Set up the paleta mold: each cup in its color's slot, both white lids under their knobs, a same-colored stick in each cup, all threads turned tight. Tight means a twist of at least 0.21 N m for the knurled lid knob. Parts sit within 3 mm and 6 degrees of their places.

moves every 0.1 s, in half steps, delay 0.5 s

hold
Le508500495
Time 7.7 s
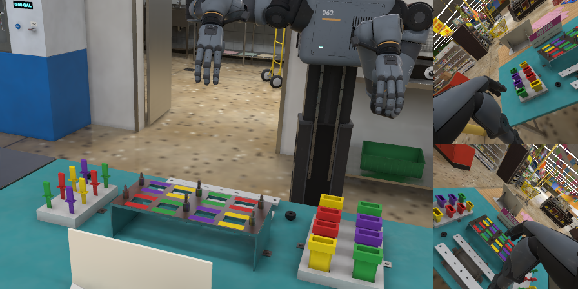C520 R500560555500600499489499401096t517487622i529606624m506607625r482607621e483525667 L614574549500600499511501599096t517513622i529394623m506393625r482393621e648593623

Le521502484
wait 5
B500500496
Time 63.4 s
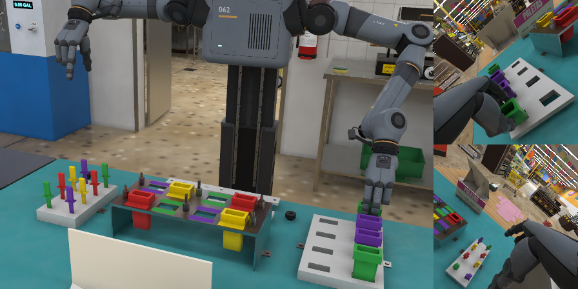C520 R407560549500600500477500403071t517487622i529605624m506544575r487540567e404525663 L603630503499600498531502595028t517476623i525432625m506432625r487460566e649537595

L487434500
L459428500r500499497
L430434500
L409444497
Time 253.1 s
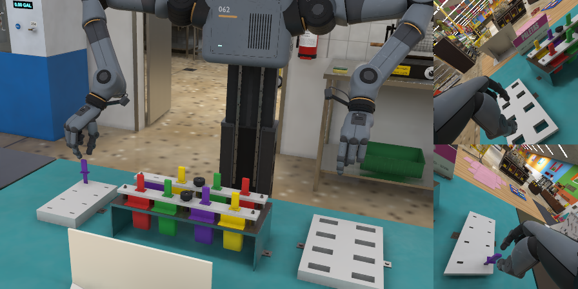C520 R408620551500600499431499427009t517529623i525564625m506544574r487540567e398515635 L584604506500600499531501595027t517483623i526424625m506457574r487460567e646508584

R500500500500500500500
hold
R500504500
R500512497500498500500
R499522496
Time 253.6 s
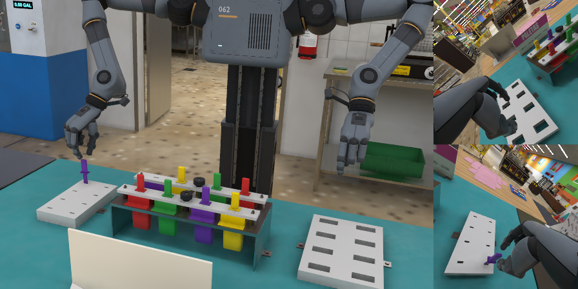C520 R407620551500600499432499427009t517529623i525564625m506544574r487540567e398515635 L584604507500600499531501595027t517483623i526424625m506457574r487460567e646508584

R499530496501498502500
R500530497t500504500i500496500
R500522500
R500514500t500504500i500495500
R501506502t500504500i500495500
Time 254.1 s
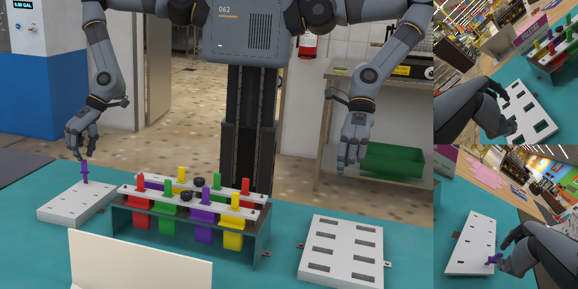C520 R407623550500600499432499426009t517529623i525564625m506544574r487540567e398517634 L584603507500600499531501595027t517483623i526424625m506457574r487460567e646508584

Ri500495500
Rt500504500i500495500
Rt500504500i500495500
Rt500503499i500497498
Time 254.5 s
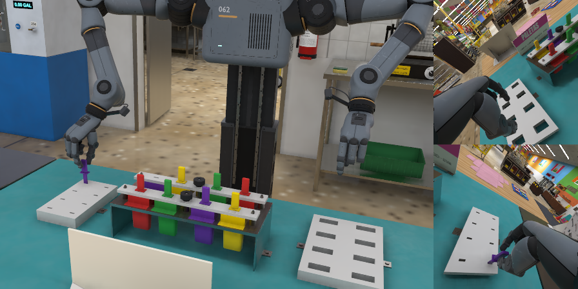C520 R407628550499600500433499426003t517533623i525560625m506544574r487540567e398520632 L584604507500600499531501595027t517483623i526424625m506457574r487460567e646508584

Rt501506498i500493497m500500498r500500498
Rt501510496i499490495m500500497r500500497
Ri499491496m500500497r500500497
R500492500i499490496m500500497r500500497
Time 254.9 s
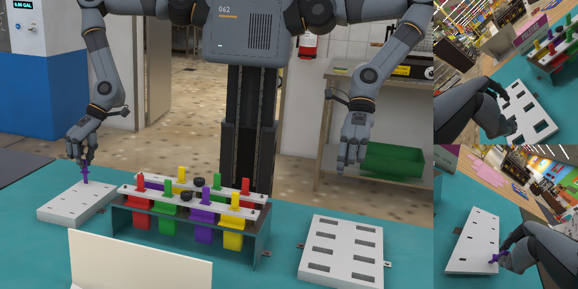C520 R407628550499600500433499426000t517535624i524556626m506544574r487540567e398520632 L584604507500600499531501595027t517483623i526424625m506457574r487460567e646508584

R500476500m500500497r500500497
R502456499t503509498m500500497r500500497
R502438499
R517426489m500500497r500500497
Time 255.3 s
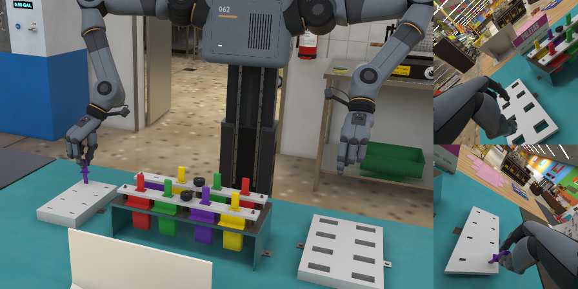C520 R407628550499600500433499426000t516537623i524555624m506544571r487540564e398520632 L584604507500600499531501595027t517483623i526424625m506457574r487460567e646508584

R541422474498502501500
R564426461
R576436454498504501500m500500497r500501499e498498463
R581444447497504500500
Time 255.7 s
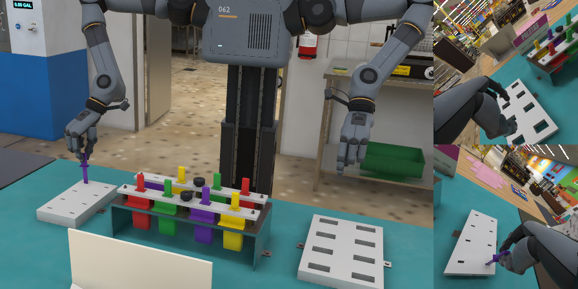C520 R408620550499600500433499426000t516537623i524555624m506544568r487540560e398515635 L584604507500600499531501595027t517483623i526424625m506457574r487460567e646508584

R584450444497504500500
R588458446m500501499r500501499
R589460445498504501500
R588462443498504501500
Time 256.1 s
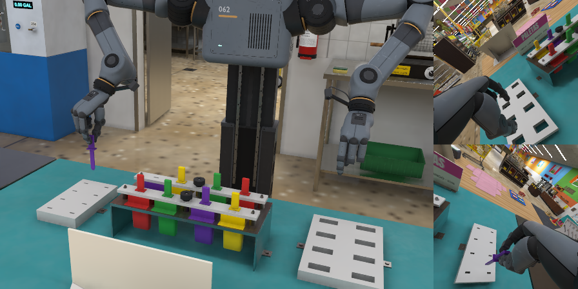C520 R421602541498600498431497428000t516537623i524555624m506544564r487541558e399512632 L584603507500600499531501595027t517483623i526424625m506457574r487460567e646508584

R588464443497504500500e525522407
R587472445497504500500e534518405
R585480446497504500500e540524410
R574498455e543528420
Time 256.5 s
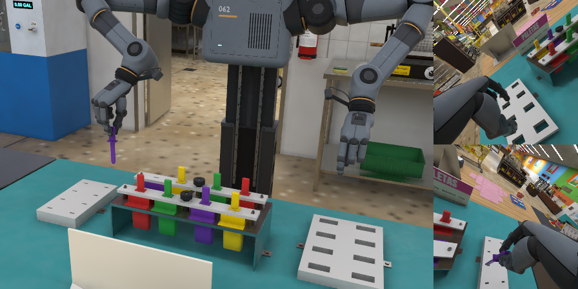C520 R438594531498600497429496429000t516537623i524555624m506545563r487542557e399517617 L584603507500600499531501595027t517483623i526424625m506457574r487460567e646508584

R557520466497502500500e539528440
R535534479
R514532491
R502522499
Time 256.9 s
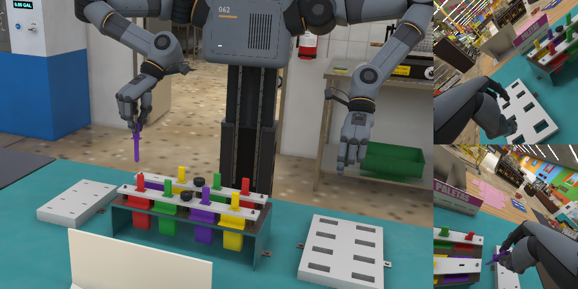C520 R459588518498600495427495432000t516537623i524555624m506545563r487542557e406522597 L584604506500600499531501595027t517483623i526424625m506457574r487460567e646508584

hold
hold
Rt503510497r500501500
hold
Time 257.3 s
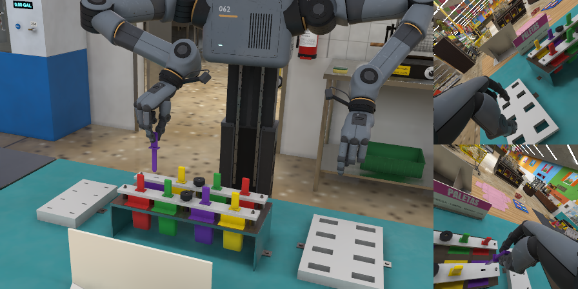C520 R465593514498600494427495432000t516537623i524555624m506545563r487542557e412528588 L584604506500600499531501595027t517483623i526424625m506457574r487460567e646508584

hold
hold
R500502503501500502500
R503504503504500502500
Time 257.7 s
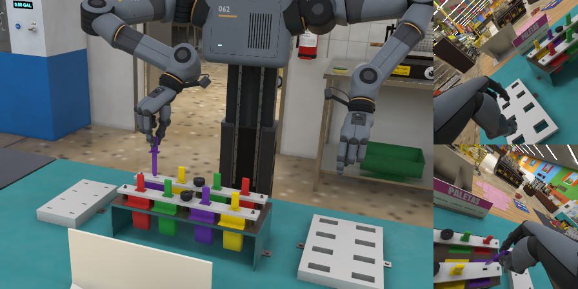C520 R465595514498600494427495432000t516537623i524555624m506545563r487542557e412528588 L584604507500600499531501595027t517483623i526424625m506457574r487460567e646508584

R505504503506500501500
R505504503506502501500
R503506503
R501508502503500500500
R500508503
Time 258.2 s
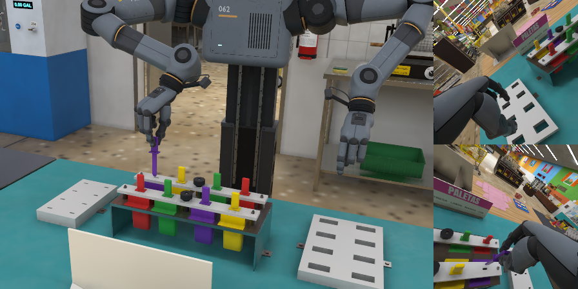C520 R465595515497600495427495432000t516537623i524555624m506545563r486543557e413529588 L584603507500600499531501595027t517483623i526424625m506457574r487460567e646508584

R498508501
R498506501
R500504500
hold
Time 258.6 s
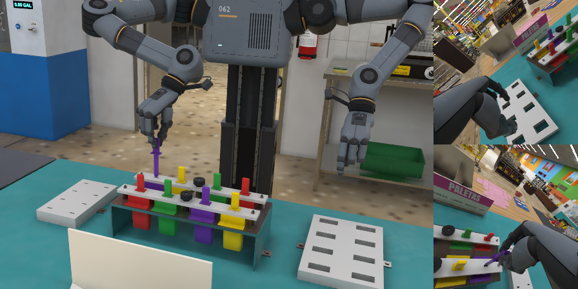C520 R466596515497600498426497433000t516537623i524555624m506545563r486543557e414529587 L584604507500600499531501595027t517483623i526424625m506457574r487460567e646508584

hold
hold
R500510500
R500522500t504510497
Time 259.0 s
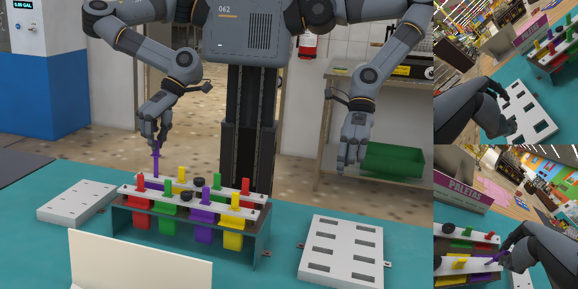C520 R466598515497600499426497432000t516537623i524555624m506545563r486543557e414530587 L584604507500600499531501595027t517483623i526424625m506457574r487460567e646508584

R498536501
R498546501e504518499
R500550503500496500500e504516499
R501544504499494498500e503512500
R500534503499494498500e503510500
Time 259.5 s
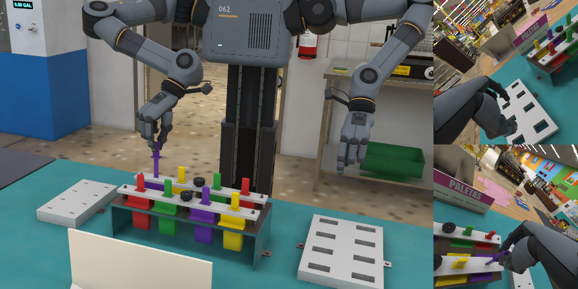C520 R466600515497600499426497432000t516537623i524555624m506545563r486543557e414531587 L584604507500600499531501595027t517483623i526424625m506457574r487460567e646508584

R501522502500494500500e503510500
R501512502
hold
R500502503
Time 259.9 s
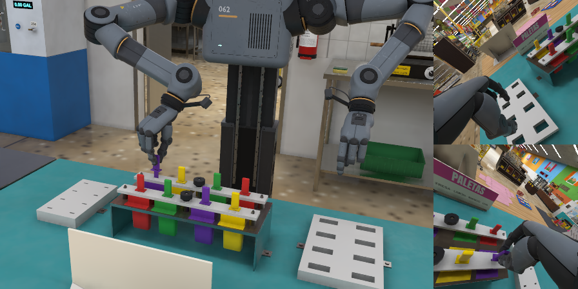C520 R466611516498600498428497430000t517537623i524555624m506545563r486543557e415534586 L584604506500600499531501595027t517483623i526424625m506457574r487460567e646508584

hold
Rt502507498i499493498
Rt501503499i500498499
Rt500499500i500500499
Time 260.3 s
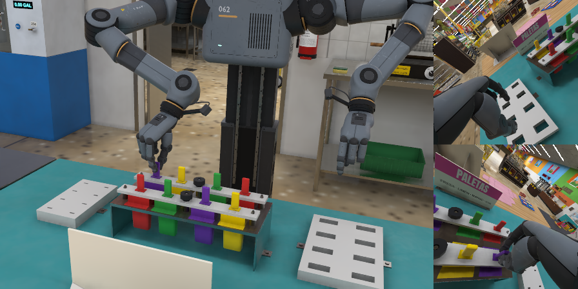C520 R466613516497600498430497429000t517537623i524555624m506545563r486543557e415536587 L584603507500600499531501595027t517483623i526424625m506457574r487460567e646508584

Rt500498500i500501500
Rt500498500i500501500
Rt500498500i500502500
Rt500495500i500506500m500499502r500499501
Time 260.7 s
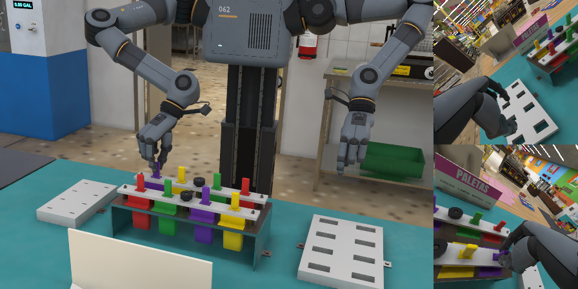C520 R466613516497600498430497429000t517537623i524556625m506545563r486543557e415536587 L584604507500600499531501595027t517483623i526424625m506457574r487460567e646508584

Rt500495500i501507500m500499506r500499505
Rt500496500r500498506
Ri500502500m500500506r500498506
Rm500500506r500499505
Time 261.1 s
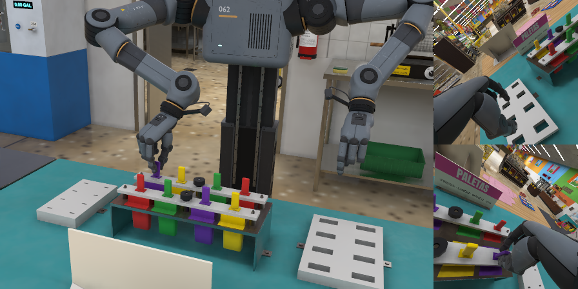C520 R466613516497600499430497429002t517534623i524558625m506545563r486543557e415536587 L584604507500600499531501595027t517483623i526424625m506457574r487460567e646508584

Rm500500505
R500496500m500500503r500500502
R500484500
R500466503
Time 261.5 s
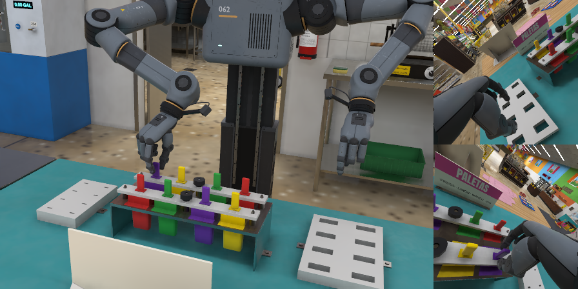C520 R466613516497600499430497429008t517529623i525564625m506544570r487540564e415536587 L584604507500600499531501595027t517483623i526424625m506457574r487460567e646508584

R497444515500492500500
R496432529500486500500
R496450524500488500500e477498535
Re491546530
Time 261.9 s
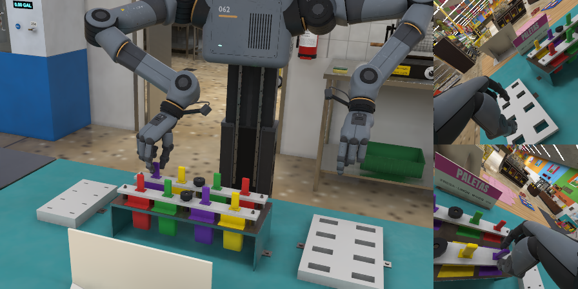C520 R466611516497600498430497429009t517529623i525564625m506544574r487540566e415535587 L584604507500600499531501595027t517483623i526424625m506457574r487460567e646508584

Re503570526
Re509576526
Re514578527
Re518578529
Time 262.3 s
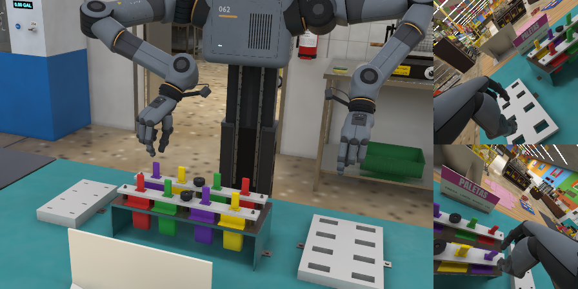C520 R465599520498600498435497424009t517529623i525564625m506544574r487540566e410531592 L584603507500600499531501595027t517483623i526424625m506457574r487460567e646508584

Re526576528
R501500502498500501500e533578530
Re540578530
Re545574530
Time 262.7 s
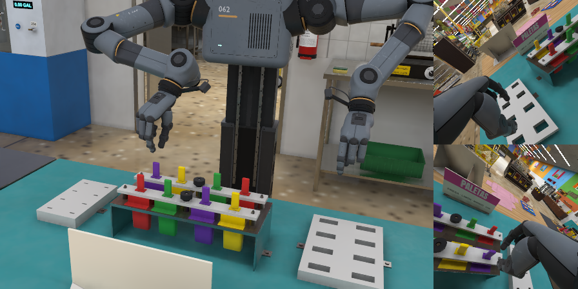C520 R465600520498600499435498424009t517529623i525564625m506544574r487540566e411547598 L584604506500600499531501595027t517483623i526424625m506457574r487460567e646508584

Re551572528
Re557568528
Re564564528
Re570558525
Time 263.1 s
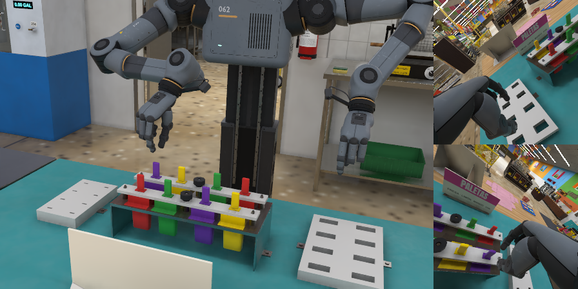C520 R465600520498600498435497424009t517529623i525564625m506544574r487540566e418563605 L584603507500600499531501595027t517483623i526424625m506457574r487460567e646508584

Re574554524
Re577548522
Re582542521
Re586536520
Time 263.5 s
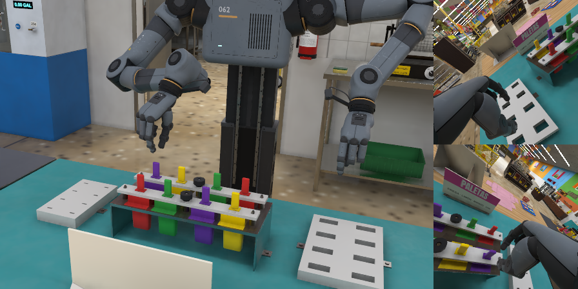C520 R465600520498600498435498424009t517529623i525564625m506544574r487540566e430578611 L584603507500600499531501595027t517483623i526424625m506457574r487460567e646507584

Rt500498500i500502500e588528519
R496484521500488503500t500492500i501507500
R492462550501474502500t500487500i501512500e497508544
R486450568500466500500t500485500i501515500e483506555
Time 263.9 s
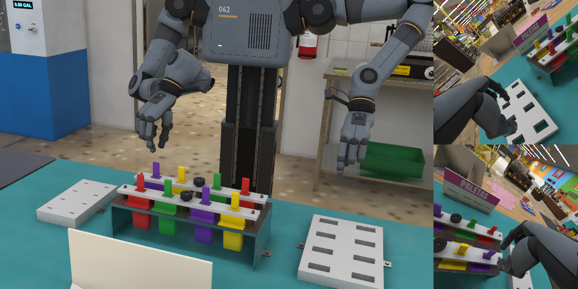C520 R465600520498600498435498424009t517529623i525564625m506544574r487540566e446588616 L584604507500600499531501595027t517483623i526424625m506457574r487460567e646508584

R486452571500464497500
R487460563502468499500t500494500
R492468550502474499500
R495476535502480499500
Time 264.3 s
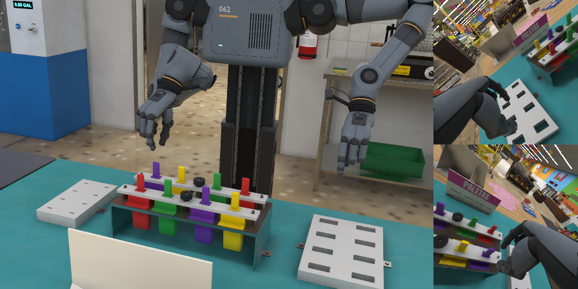C520 R464595527498600498445497417023t517519624i526574625m506544574r487540566e456592622 L584604506500600499531501595027t517483623i526424625m506457574r487460567e646508584

R497484521503486500500
R496492511
hold
hold
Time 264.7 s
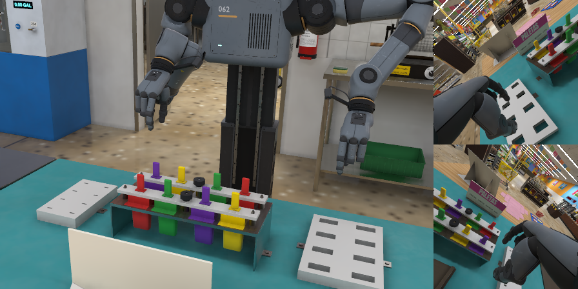C520 R462587538499600498463497407035t517511624i527581625m506544574r487540566e452592633 L584603507500600499531501595027t517483623i526424625m506457574r487460567e646508584

hold
hold
hold
hold
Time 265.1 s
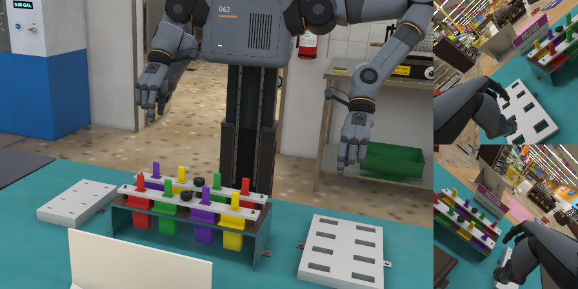C520 R461585542499600499469498405035t517511624i527581625m506544574r487540566e451592635 L584604507500600499531501595027t517483623i526424625m506457574r487460567e646508584

hold
hold
hold
hold
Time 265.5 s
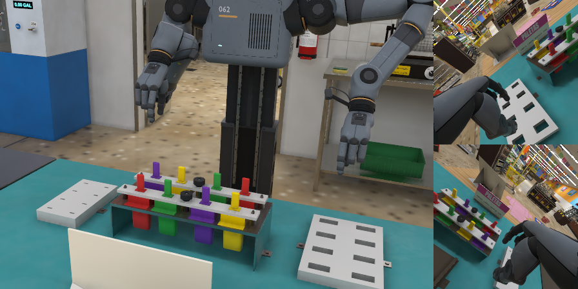C520 R461585541499600499469499405035t517511624i527581625m506544574r487540566e451592635 L584604507500600499531501595027t517483623i526424625m506457574r487460567e646508584

hold
hold
hold
hold
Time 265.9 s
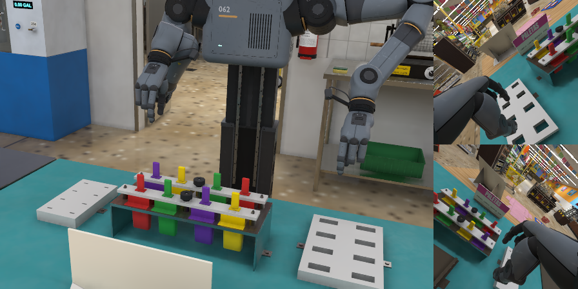C520 R461585541499600499469499405035t517511624i527581625m506544574r487540566e451592635 L584604507500600499531501595027t517483623i526424625m506457574r487460567e646508584

done
